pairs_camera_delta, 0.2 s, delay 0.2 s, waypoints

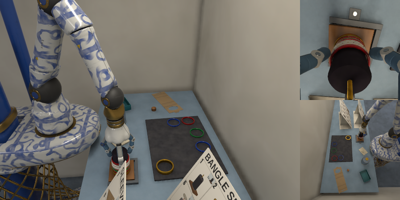R -113 211 811, 3 87 49, 95 12 -27, 69, tips 0 -42 147, 36 21 147, -37 21 146. Base. Camera 673, -2 -87 -50

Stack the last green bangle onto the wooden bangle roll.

position x=+0 y=+0 z=+0 grip=+6 thumb thumb_x=+0 thumb_y=-3 thumb_z=+0 index index_x=+2 index_y=+2 index_z=+0 middle middle_x=-2 middle_y=+2 middle_z=+0 | base forward=+0 left=+0 turn_left=+0.0
